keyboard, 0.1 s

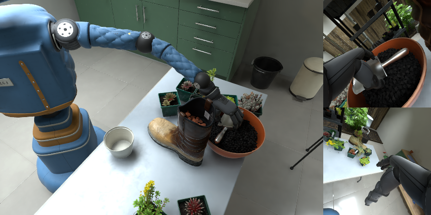R -522 331 443, 0 100 0, 25 0 -97, 96, tips 17 -13 122, 29 106 123, 6 107 125, -18 107 121. L 279 719 577, 24 95 -19, -76 31 58, 52, tips 17 -13 123, 27 -84 124, 6 -79 125, -16 -81 121. Camera 823, 0 73 69, 100 1 0

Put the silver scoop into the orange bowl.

L> z9 thumb -1 19 1 index 1 -11 0 middle 0 -12 0 ring 0 -7 0
